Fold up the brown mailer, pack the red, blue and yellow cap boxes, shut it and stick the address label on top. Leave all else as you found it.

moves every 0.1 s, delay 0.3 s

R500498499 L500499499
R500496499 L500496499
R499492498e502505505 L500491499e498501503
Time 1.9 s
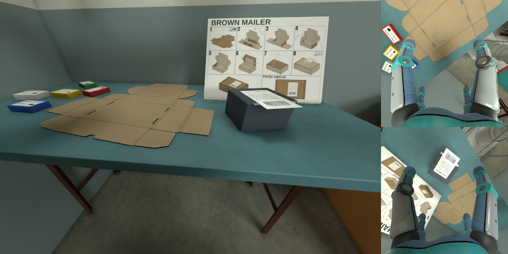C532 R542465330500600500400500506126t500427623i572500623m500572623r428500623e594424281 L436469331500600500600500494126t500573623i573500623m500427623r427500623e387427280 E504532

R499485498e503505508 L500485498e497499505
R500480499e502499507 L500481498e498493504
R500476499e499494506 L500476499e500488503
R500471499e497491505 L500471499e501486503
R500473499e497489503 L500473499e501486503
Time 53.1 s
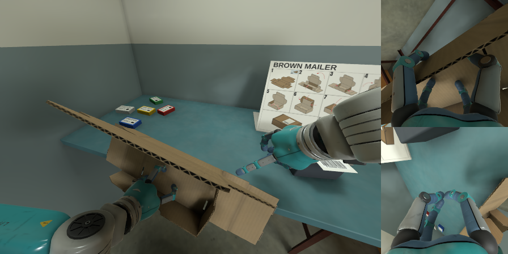C534 R561558312500577564415533460094t500490623i510500623m500598607r490500623e618482253 L478587307527554579406500533078t500555623i546500623m500463623r460500620e395537266 E521535

hold
Rm500501499
hold
Rm500499501 L504503518503498498500
L504503519508498496500
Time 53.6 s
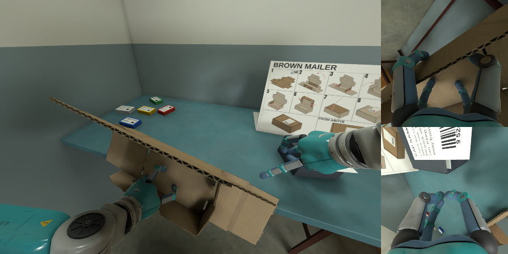C534 R568560313499575566416535459097t500490623i510500623m500601604r490500623e622482249 L478587307527554579406500533078t500555623i546500623m500463623r460500620e395537266 E521535

L504503519510498496500
Rm500499501 L504502519509498496500
Rm500498501 L504500519505498497500
hold
hold
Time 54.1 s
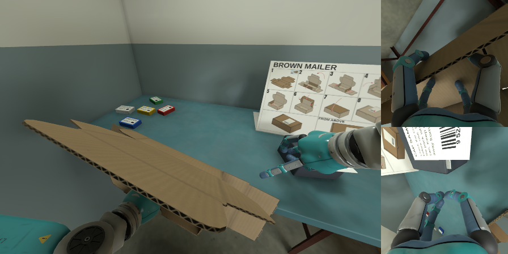C534 R568560313499575566416535459096t500490623i510500623m500600605r490500623e622482249 L478588307530540587406499533078t500554623i546500623m500463623r460500620e396539262 E521535

R501499502506499497500
R501499501513498494500
R500500500518498493500e500522492
R497503499519498492500
R490513497512499495500
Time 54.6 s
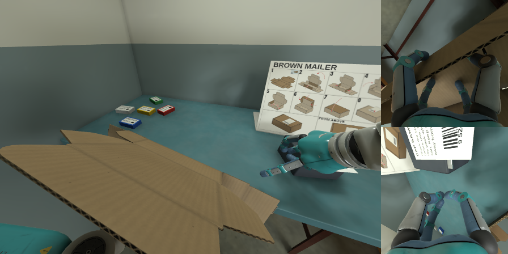C534 R568560313501571571417540461091t500490623i510500623m500595609r490500623e622485247 L478588307530538587406499533078t500554623i546500623m500463623r460500620e397539262 E521535

R485520494505500499500
R487514483503502502500
R489506472504504504500
R489500467505504505500m500504497
R485500465505503506500m500504497e498521485
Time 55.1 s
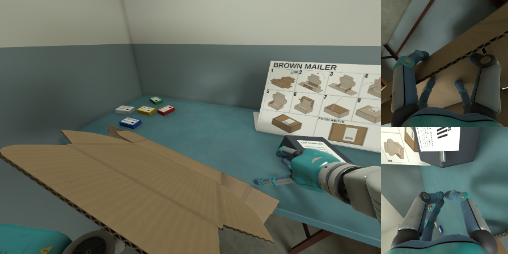C534 R563565308505552585421555471091t500490623i510500623m500595609r490500623e619500244 L478588307530538587406499533078t500554623i546500623m500463623r460500620e397539262 E521535

R480504467505501506500m500504496e493524487
R475508471506499506500m500505495e489527487
R471510475508496507500m500506495e486528489
R469511480509494507500m500504496e484526490
R467511486510493506500m500504496e481524493
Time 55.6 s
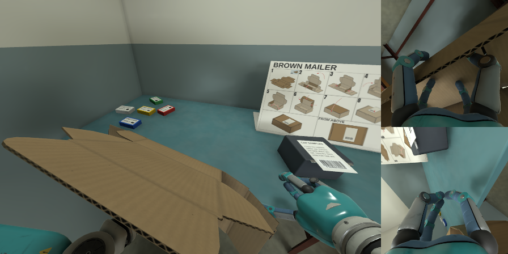C534 R554567290504543590415549481092t500490623i510500623m500596608r490500623e616513236 L478588307530538588406500533078t500554623i545500623m500463623r459500620e397539262 E521535

R466510490510492505500m500503497
R470507495509491504500
R475504499508492502500m500503497
R486502502505496501500m500502498
Rm500501499
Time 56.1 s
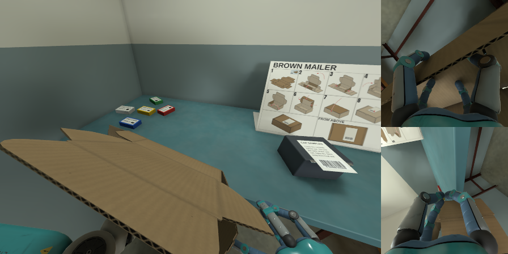C534 R536572282488525596413544477095t500490623i510500623m500599606r490500623e606525233 L478588307530538587405500533078t500554623i545500623m500463622r459500620e397539262 E521535

Rm500501500
Rm500499501
Rm500497502
Rm500501499
Rm500504496
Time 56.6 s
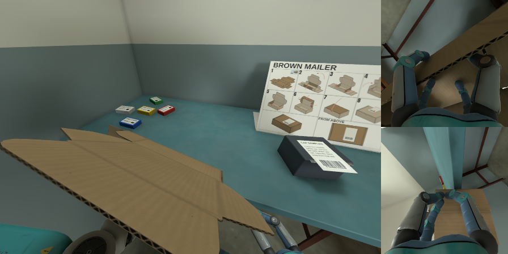C534 R532572282484520597414545476096t500490623i510500623m500600605r490500623e604527233 L478588307530538587405500533078t500554623i545500623m500463622r459500620e397539262 E521535

hold
R500499502m500502498
hold
hold
hold
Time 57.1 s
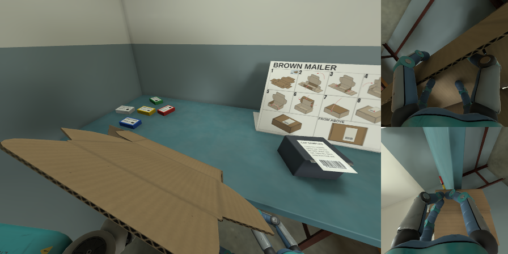C534 R532572282484520597414545476097t500490623i510500623m500600605r490500623e604527233 L478588307530538587405500533078t500554623i545500623m500463622r459500620e397539262 E521535

R493501499500496502500t500482500i519500500m500430519r481500500
R486503497502492503500t500474500i527500500m500415509r473500500
R482504501503490503500t500472500i531500500m500429499r469500500
R480505505502490502500t500480500m500468489e489500511
R480506508502492502500m500497498e487501512
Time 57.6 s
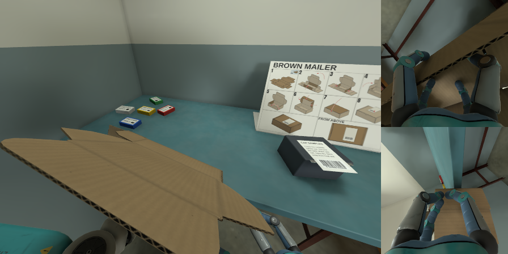C534 R529572281480519596414543473073t500481624i518500623m500568624r482500623e603527233 L478588307530538587405500533078t500554623i545500623m500463622r459500620e397539262 E521535

R479506509502492502500m500518506r492500499
R479506509501492502500m500524508
R479506510501494501500m500520505r493500500
R482507510499500499500r493500501
R487508511497508498500m500510502r497500501
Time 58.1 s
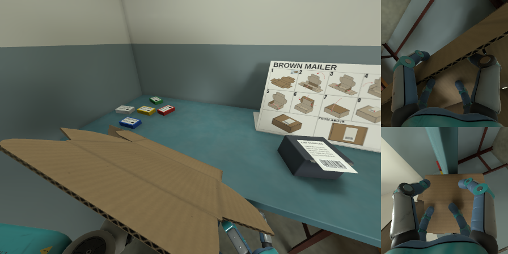C534 R518575283463513592418542461059t500456624i543500623m500528620r459500622e597527238 L478587308530538588405500532078t500554623i545500623m500463622r459500620e396539262 E521535

R492510513496515496500m500510502r501500501
R496510514495517495500m500509502r503500500
R499507510496512497500m500506501r504500500
hold
R503502505499502499500m500498500r507500500
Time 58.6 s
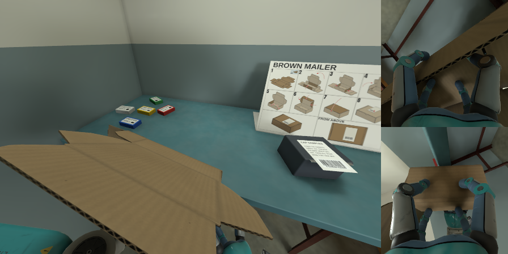C534 R510580287476518595415543470077t500456624i544500623m500546623r451500623e586534236 L478588308530538588405500533078t500554623i545500623m500463622r459500620e397539262 E521535

Rm500496499r508500500
Rt500502499i498500500m500500499r505500500
R503501504498502499500t500510500i490500500m500492500r511500500e498499503
R503501505498504499500t500512500i488500500m500488500r513500500
R503502505498506498500t500512500i492500500m500488500
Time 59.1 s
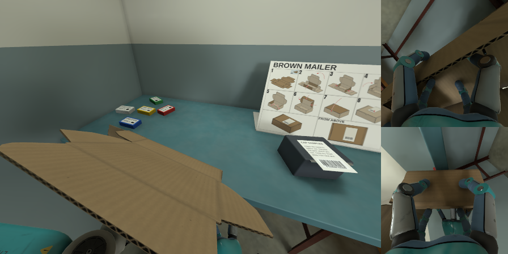C534 R510580287479519596414544473077t500456623i544500623m500547623r451500623e584535235 L478587308530538587405500533078t500554623i545500623m500463622r459500620e397539262 E521535

R503502506497507498500t500499500i501500500m500500499r512500500
R504502508497507498500t500503499i496500499m500497499r503500499
R505503509497507498500t500508498i490500498m500491499r509500499
R507504511497508498500i490500498m500491499
R508504514497508498500
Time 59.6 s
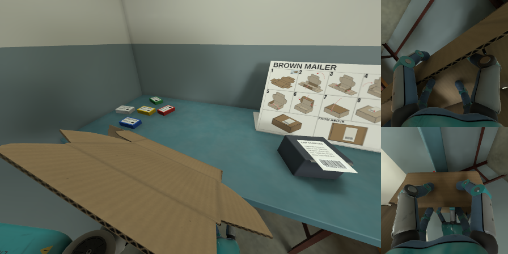C534 R511581288487522597413545479064t500464624i538500624m500541623r457500623e581536235 L478588308530538587405500533078t500554623i545500623m500463622r459500620e397539262 E521535

R510505518497509498500
R512507522497510497500
R515508526497509497500
R518510530497508498500
R520511533
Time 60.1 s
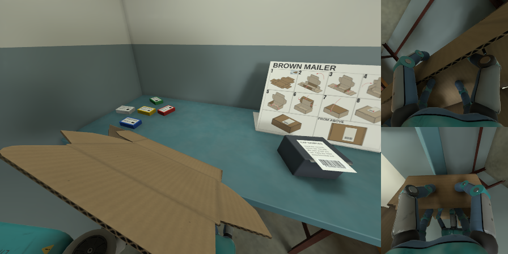C534 R511582289498525597413547486058t500469623i534500623m500541622r456500622e577538234 L479588308530538588405500533078t500554623i545500623m500463623r459500620e397539263 E521535

R501501505499500500500 L501502505499500500500
R501501505
hold
hold
hold
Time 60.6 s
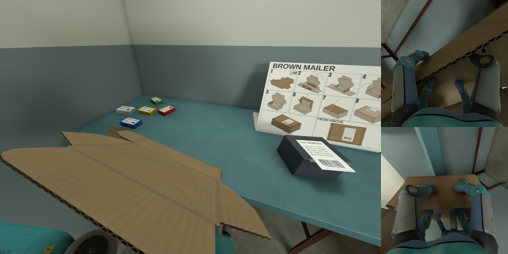C534 R511582287496525597413546485057t500469623i534500622m500539622r457500622e578538232 L478588307531536588406500533078t500553623i543500623m500462623r457500621e396539261 E521535

Lt500493500i504500500m500491500r495500502
Li505500500
R501499504500500501500t500502499i496500499m500494500r508500499 L503500510i505500500r494500503
R501497500501498501500t500497500i501500500m500497500r506500500 L504502513r493500503
R500496497501496501500t500493500i505500500m500500501r503500500 L505502514i501500500r492500503
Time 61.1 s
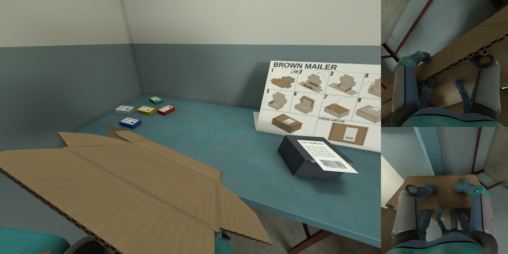C534 R510582288497526597413546485057t500469623i534500622m500539622r457500623e577538232 L478588307530537588406500533079t500548623i545500623m500456623r457500621e396539261 E521535

R499495495502496502500t500493500i505500500 Li499500500r491500503
R499496496501497502500t500494500i505500500m500501500r499500500 Lr490500503
Rt500497500m500501500 Lr489500503
Rt500499500i502500501 Lt500499500r488500503
Li498500500m500498501
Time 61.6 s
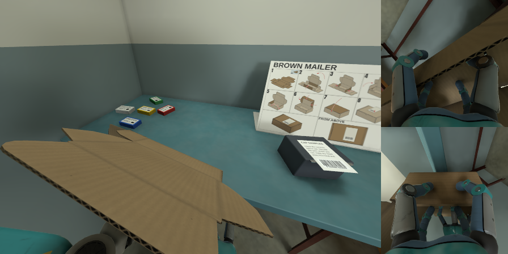C534 R510580285491523597412544481065t500461623i540500623m500540623r461500623e580538232 L478588307530536588405500532080t500547623i548500623m500454623r457500622e397539261 E521535

Ri500500501 L505502515r487500503
Ri498500500 Lr486500503
Rt500501500m500499500r501500500 Lr486500502
R503501506500499499500t500510500i500500499m500490500r510500500 Li499500499r485500502
R504503510501499499500t500504500i493500499m500494500r506500500
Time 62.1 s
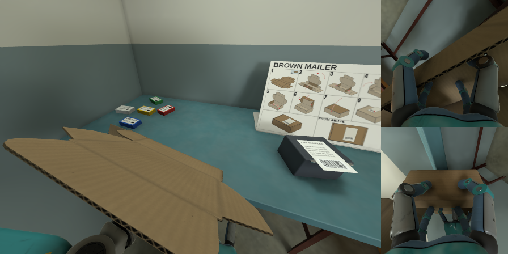C534 R510580285490523597412544481067t500460623i541500624m500540623r460500623e581538232 L478588307531536588405501533080t500547623i547500623m500454623r456500623e397539261 E521535

R505504511500501499500t500504499i490500499m500491499r507500499 Lm500499500r484500501
R504503509499504499500t500506498i488500498m500490497r508500498
R504503510498506498500t500506499m500490498 Lr483500501
R505503512498507498500 Li501500501r483500501
R507504515498507498500i493500499m500492499e491500504 L505500516r483500501
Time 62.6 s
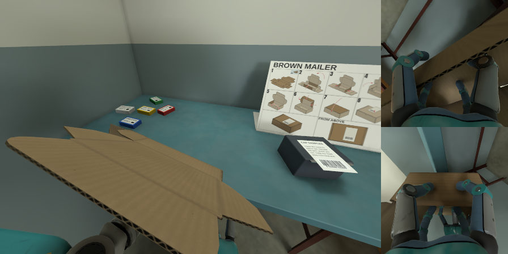C534 R511581288491523597413546481057t500465622i535500623m500536623r466500623e580538233 L478588307531536588406501533081t500547623i546500622m500453623r456500623e397539261 E521535

R510506519498508498500 Lr482500501
R511506520498507498500 Lm500501500
hold
Lr481500500
R512505519
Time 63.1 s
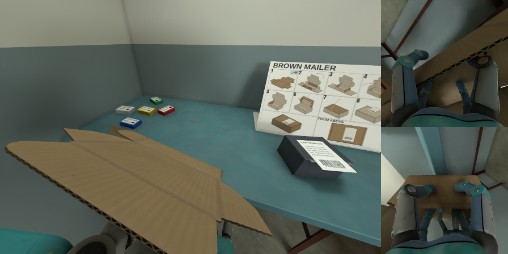C534 R511582289500525597413547488053t500468622i534500622m500534622r466500621e577539233 L478589307531536588406500533081t500546623i547500623m500452623r455500623e398540262 E521535

Li499500500
R511504518t500501500i495500500m500494500r505500501 Lr480500500
R510502515500502499500t500497501i500500501m500499501r500500502
R509500512500501500500t500493501i505500501m500504501r495500502
R507498508501500500500t500493501i506500501m500505502r494500502 Lr480500500
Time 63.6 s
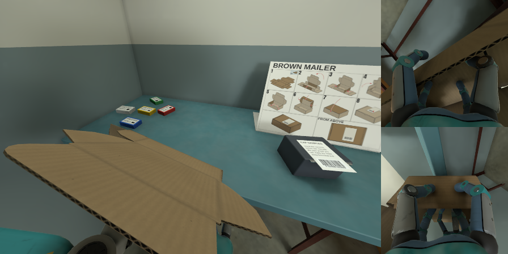C534 R511582289500526597413547488053t500468622i534500622m500534622r466500621e577538233 L478589307531536588406500533080t500546623i547500623m500453623r455500623e398540262 E521535

R504497503501498500500t500494500i506500500m500504501r495500501 Lr480500500
R501496497501497501500t500498500i503500500r497500501 Lt500501500i499500500
R498495494501497501500i501500500r499500500 Lr479500500
R497495493501497501500m500498500
R498495494500497501500m500497500r501500500 Lm500501500
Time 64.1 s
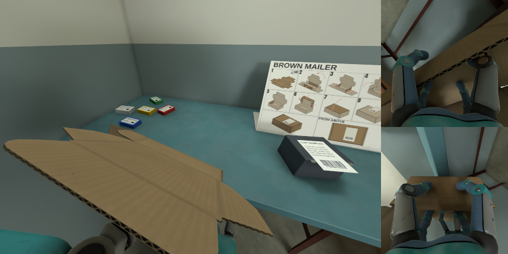C534 R512580288495523597413547484069t500460623i540500623m500542623r460500623e580537233 L478589306531536588405500533080t500546623i547500623m500453623r454500623e397539261 E521535

R498496495500496501500
R499497498m500497500
Ri498500500m500497500 Lr478500499
Ri498500499
Rt500501500
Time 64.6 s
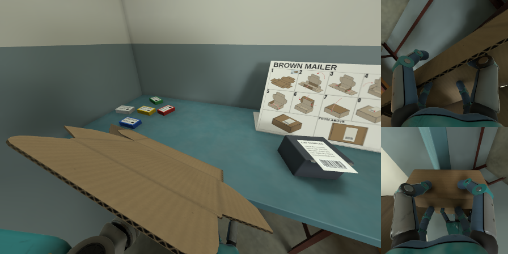C534 R510578284489522597413546480068t500460623i541500624m500541623r460500623e582537233 L478589306531536588405500533080t500546623i547500623m500453623r454500623e397539261 E521535

hold
Ri498500500 Lr477500499
hold
R500500502
Ri498500500
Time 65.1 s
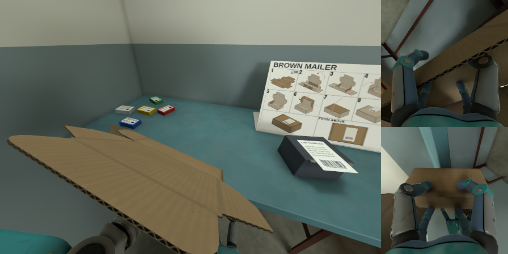C534 R510577284489522597413546480067t500460623i540500623m500540623r460500623e582537233 L478589307530536588405500533080t500546623i547500623m500453623r454500623e397539261 E521535

Lm500502501
hold
Ri498500500m500498499 Lt500501501
Rt500485500i499500500m500514500
Rt500478498 Lr477500498
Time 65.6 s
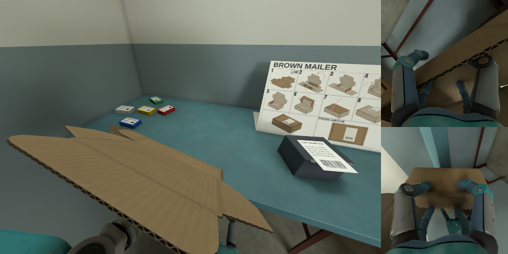C534 R510577284489522597413546480066t500460623i540500623m500539623r460500623e582537233 L478589306531536588405501533080t500547623i547500623m500453623r454500623e397539261 E521535

Rt500480498m500514500
Rt500489499m500514498 Lt500501500m500501500
Rt500496501i498500500m500503500 Lr482500499
Ri497500500m500497500 Lr488500499
Rt500501501 Lr493500500
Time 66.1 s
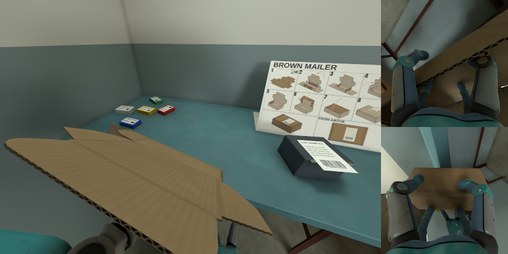C534 R510577284489522597413546480101t500439622i540500623m500553624r460500623e582537233 L478589306531537588405500533080t500547624i547500623m500454623r446500623e397540261 E521535

Rm500495500 Lr497500500
Ri496500499 Lt500499500r500500501
Rr500500499 Lr502500501
Lr505500501
Lm500500501r508500502
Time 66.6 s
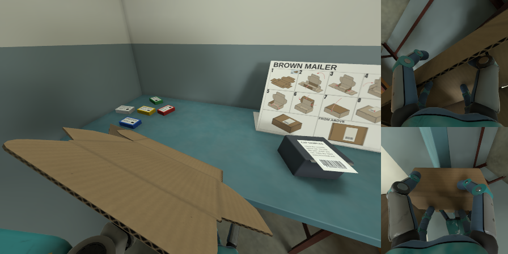C534 R510577284489522597414546480101t500438623i540500623m500552623r460500623e582537233 L479589306531537588405500533080t500548623i547500623m500454623r440500623e397540261 E521535

Ri498500500r501500500 Lr510500502
R501498503500499501500i499500500r502500501 Lr513500502
R503493505500495500500 Lt500498501m500499500r516500502
R505489507499490499500i500500501r502500502 Lr517500501
R507486509499486498500r500500502e526478520 Lr519500501
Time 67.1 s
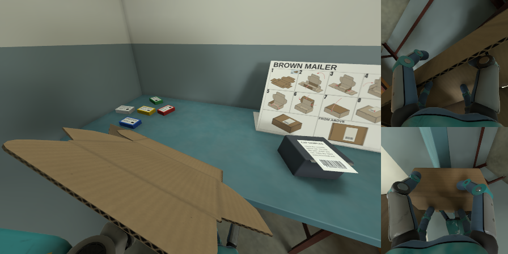C534 R510577284488522597413546479100t500438623i539500623m500551623r460500623e582537233 L479588307531536588406500533080t500547623i547500623m500454623r441500623e397539261 E521535

R508486510499485497500r499500501e526474522 Lm500500501r520500501
R508488509500485496500r498500499e524474519 Lr522500501
R507491508501486495500i498500499r498500498e519476516 Lr524500500
R505495508503488492500i497500498r496500497 Lr525500500
R502498507505490490500 Lr526500500
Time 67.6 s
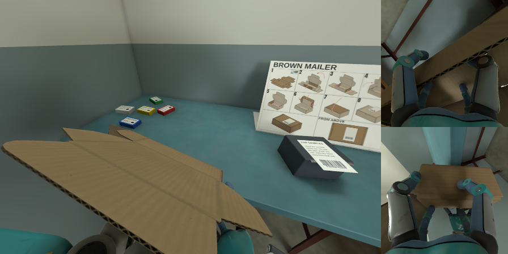C534 R512571287469523592422549461100t500438623i540500624m500551623r461500625e595525242 L479588307530536588405500532080t500547623i547500623m500453623r443500622e397540261 E521535

R500500503507493489500i498500498r498500498 Lr526500499
R499503501507495491500i499500499r501500500 Lr526500499
R498507500505497495500i499500501m500500501r502500502 Lr526500498
R498509500503498498500i500500502m500499501 Lr525500498
R499509500502498500500i499500502r502500501 Lr524500498
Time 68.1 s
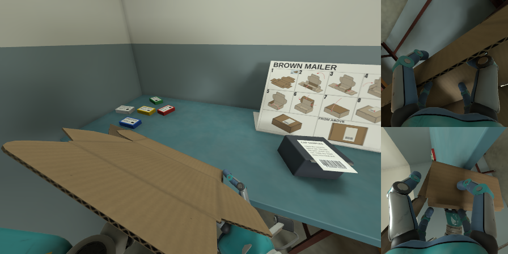C534 R513569289455522587441566453100t500438623i539500622m500551623r458500621e598519248 L479588307531536588405500533080t500547623i547500623m500453623r450500623e397540261 E521535

R499507501502499500500t500498500i499500502 Lr521500499
Rt500496500 Lr517500500
R500501502 Lm500501500r514500501
Rt500503500i500500498m500500499 Lr512500502
Ri501500498m500501499 Lr510500502
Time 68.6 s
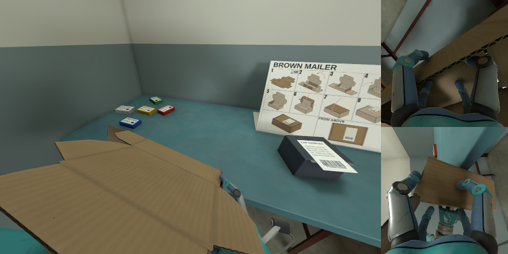C534 R512573288453518587444570455103t500434623i540500624m500551624r460500623e596521246 L479588307531535588405500533080t500547623i547500623m500453623r461500621e397540261 E521535

R500500503t500504500i503500498 Lr508500503
R499502502i501500498m500502499 Lr506500503
R499504502501500500500t500501501i499500500 Lr504500503
R499504501t500500501 Lr503500503
Lt500500499r501500504
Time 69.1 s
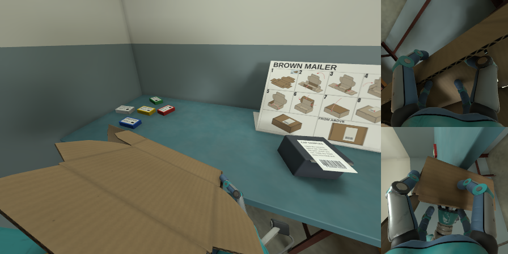C534 R512573288453518587444569455103t500435623i541500622m500551623r460500623e596522246 L479587307531535588405500533080t500546624i547500623m500453623r462500622e397540261 E521535

R500502505500502499500t500504500m500498501 Lr499500504
R500503509500505498500t500506500i497500501m500497502 Lr497500504
R500504510499507498500t500507501i496500502m500495503 Lr496500504
R501504511499507498500t500507502i496500502m500495503 Lr494500504
R502504512499507498500t500507503e491503501 Lr493500504
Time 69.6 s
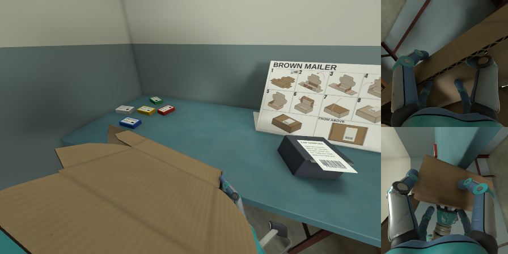C534 R511574288456517588444571458106t500433622i541500623m500552623r460500623e594524245 L479588307531535588406501533079t500546623i547500623m500453623r461500622e397539261 E521535

R502504512499507499500t500508504m500497500 Lr491500504
R501504509 Lt500500501r490500504
R501503506 Lt500501501r488500503
Rt500505499i504500497m500504497 Lm500499500r487500503
R501502505i506500497m500505497 Lr486500502
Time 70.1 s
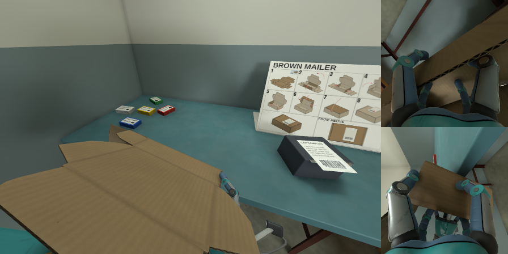C534 R512575292468519593441573465103t500433624i538500625m500549625r460500623e590526245 L479588307531535588406501533079t500546623i547500623m500454623r460500623e397539261 E521535

Rt500506498m500505497 Lr485500502
Rt500507499i502500499m500505497 Lr484500502
R501503505499502499500t500507501i499500501m500503499 Lr483500502
R501504508499506497500t500507504i498500501m500500502 Lr482500501
R500504508498506497500 Lr481500501
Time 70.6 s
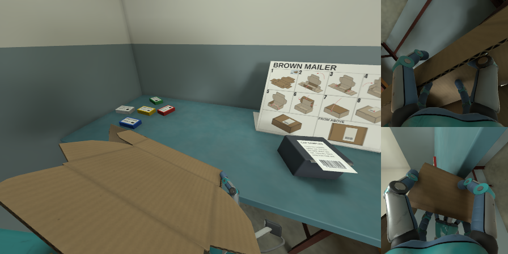C534 R512575292468519593441573465106t500434621i542500622m500554621r460500623e590526245 L479588307531536588406500533080t500547623i547500623m500453623r459500623e397540261 E521535

Lr480500501
R501502504499501500500 Lm500501500r479500501
Lr478500500
hold
R501502505498502501500 Lr477500500
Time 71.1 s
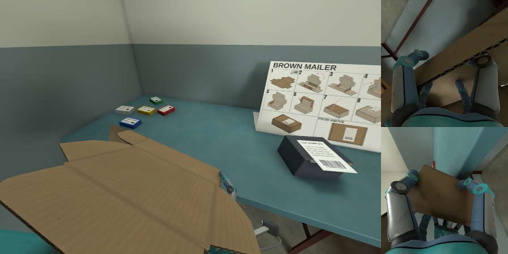C534 R512576294475520595441574468109t500434623i541500623m500556623r460500623e587528244 L479589307531536588406500533081t500547623i547500623m500453623r458500623e397540261 E521535

R502501506497506504500 Lr476500499
R502501507497509507500 Lr475500499
R502501506497511510500 Lr475500499
R501502505496512512500 Lr474500499
R501504503496512513500t500501500i499500501m500493501
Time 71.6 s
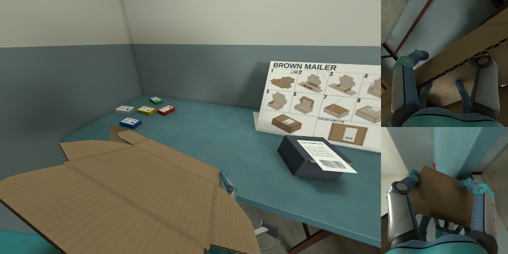C534 R512576295481521596434570472107t500435623i541500623m500556623r460500623e586530243 L479589307530536588406500533080t500547623i547500623m500453623r457500623e397540261 E521535

R501504502497511513500t500498499m500489501 Lt500500499r473500498
R501504502497509511500t500497499i498500501m500486500 Lr472500498
R501503502498506507500t500500499i496500500m500487500
Rt500502500m500492499r502500500
Ri496500499m500499500 Lt500499501r473500498
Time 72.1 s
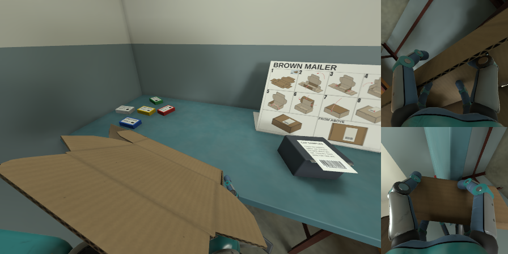C534 R513577295495523597417553483100t500436623i541500624m500550624r460500623e581535236 L479589306531536588406500533080t500547623i547500623m500453623r456500623e397540261 E521535

hold
Lr482500498
R500501501499501500500t500517500i499500500r499500500 Lr491500499
R500504500499502501500t500520500r499500500 Lr499500500
R500506499499503501500t500517500r500500501e494502499 Lm500501501r505500501
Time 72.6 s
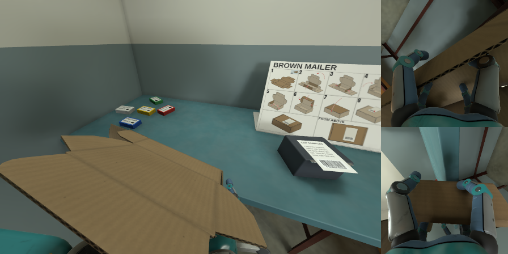C534 R513578295497524597414550485094t500438623i539500623m500545624r460500623e580536236 L479589307531537588406500533080t500547623i547500623m500453623r436500622e397540261 E521535

R500507499499503500500t500511500r501500500 Lr509500501
R501507499499503500500t500512500r501500500 Lt500499501r513500502
R501507498498503500500i499500500 Lr517500502
R501505499t500504499i489500498m500490499r511500498 Lr520500502
R501503501499501500500t500510496i476500492m500475494r526500493 Lm500501501r523500502
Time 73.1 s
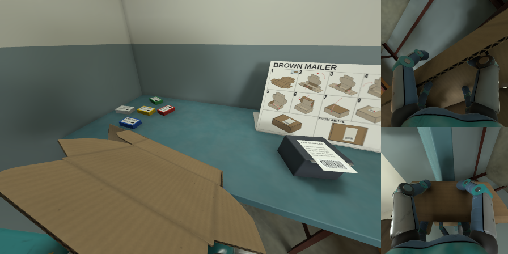C534 R513581293502525597414549489069t500462623i539500623m500545624r457500623e577537234 L479589307530536588405500533081t500547623i547500623m500453623r434500621e397540261 E521535

R501501502500501500500t500519492i466500485m500464487r538500486 Lr525500502
Rt500518492m500470488 Lr527500501
Rt500509496i479500490m500485494r516500493 Lr528500501
Rt500497501i490500496m500503503r499500502 Lr527500500
Rt500491504i497500500m500512506r491500505 Lr526500500
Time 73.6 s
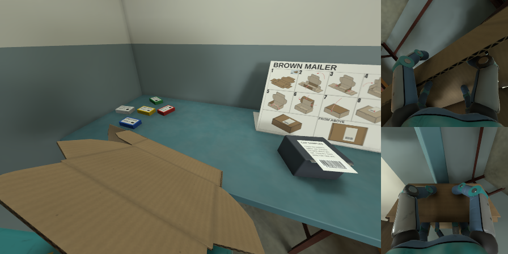C534 R514583293505526596414550491022t500481617i522500619m500516615r485500615e576538233 L479588307530536588405500532080t500547623i547500623m500453623r443500622e397540261 E521535

R498498505t500489504i502500501m500515505r487500505 Lr524500499
R501501509500500501500t500491503i503500501m500513503r488500504 Li500500501
R504503512499501500500t500494502i503500502 Lr521500499
R505503512t500506500i494500500m500496500r505500500 Lr519500500
Rr507500499 Li499500499r518500500
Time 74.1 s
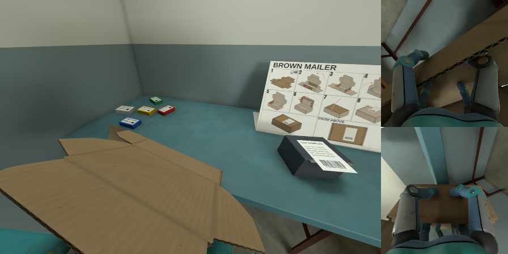C534 R514583293505526596414550491041t500472621i524500620m500526621r476500620e576538234 L479588307531536588405500533080t500547623i547500623m500453623r453500622e397540261 E521535

Rt500506499i494500499m500495499 Lt500499500i499500499
R501500503500500501500t500504499i494500499m500496499r506500499 Lr517500500
Rt500502500i495500499r505500499 Lr516500501
Lr515500501
Rm500498500 L501500502500500500500
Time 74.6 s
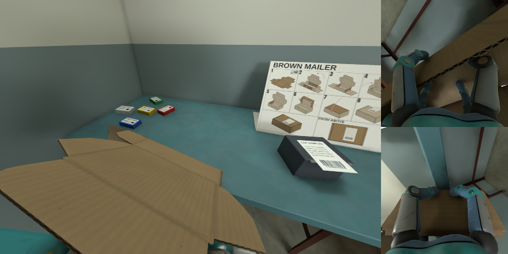C534 R515584296506527596414549491036t500476621i522500621m500526621r475500621e576538234 L479588307531535588406500533080t500547623i547500623m500453623r456500622e397540261 E521535

Lr514500501
Lr505500500
R500499500 Lt500501500m500500499r498500501
Lr496500501
L500501505498500501500r493500501
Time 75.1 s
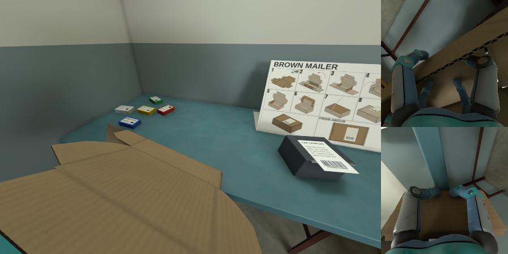C534 R515584295506527596413549491034t500477621i521500621m500524621r477500621e576537233 L479587306531534589405501533079t500546623i547500623m500454624r466500623e397540259 E521535

L500502509497500501500m500499500r491500501
L500503513497500502500r490500501
R502500502r502500499 Lr489500501
R503501503 Li499500501r488500502
R503501503 Lr486500502
